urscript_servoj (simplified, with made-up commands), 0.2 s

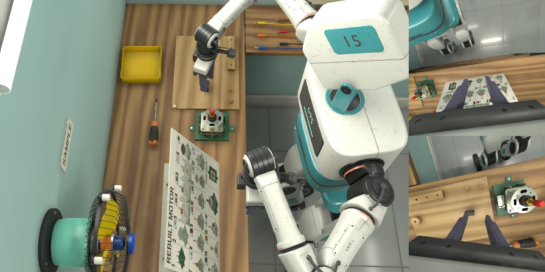R joints 87 76 -95 116 -94 83 -110, 381 -361 84, 0 0 -100, 50 87 0, 50. L joints 109 48 -79 121 -66 104 -112, 339 177 283, 0 0 -100, 16 99 0, 51. Torso joints 371. Base. Camera 526 628 1578, -6 -46 -89, -99 14 -1
right: servoj([1.5209, 1.3343, -1.6649, 2.0294, -1.6412, 1.4491, -1.9199])
right: rq_move(155)
left: servoj([1.9011, 0.8297, -1.3855, 2.1166, -1.1465, 1.8068, -1.9470])
left: rq_move(154)
set_torso([0.371])
set_base([0.000, 0.000, 0.0000])

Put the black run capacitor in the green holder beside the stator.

right: servoj([1.4908, 1.3644, -1.6760, 1.9993, -1.6603, 1.4118, -2.1359])
